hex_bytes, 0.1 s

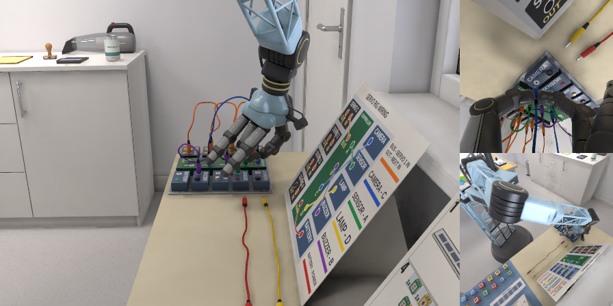R 62 395 1090, -18 96 21, -77 -1 -63, 4, tips 0 -15 158, 30 126 155, 0 12 161, -30 122 159. Base. Camera 463, -1 33 94, 100 2 0

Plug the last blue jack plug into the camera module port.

81380682A7D67F380DFFF800800800800800800800800800800800800800800800
